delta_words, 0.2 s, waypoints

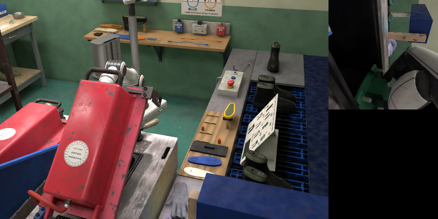R -301 998 1023, -24 60 -76, 95 -3 -32, 20, tips 22 38 177, 22 92 178, 10 64 89, -15 61 80, -31 60 72. Base. Camera 1947, -2 52 85, 100 3 0

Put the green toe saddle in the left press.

R down 2 near 3 tipaway 0 close 15t501526492i504474491r500500500l501499500 B500500500
